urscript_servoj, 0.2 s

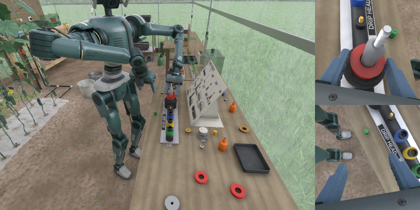R joints 116 59 -124 118 -63 57 -53, 381 -174 253, -6 43 -90, 99 16 1, 66. L joints 83 48 -121 109 -73 15 -43, 408 74 107, 13 -71 -69, -99 -17 -1, 57. Torso joints 499. Base. Camera 790 -781 648, -41 72 -56, 87 49 -1
servoj([2.0226, 1.0309, -2.1598, 2.0673, -1.0952, 0.9953, -0.9324]) # right
rq_move(103) # right
servoj([1.4419, 0.8309, -2.1085, 1.8949, -1.2816, 0.2638, -0.7517]) # left
rq_move(123) # left
set_torso([0.499])
set_base([0.000, 0.000, 0.0000])

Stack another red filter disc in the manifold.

servoj([1.4420, 0.8318, -2.1093, 1.8964, -1.2826, 0.2629, -0.7508]) # left
rq_move(103) # left
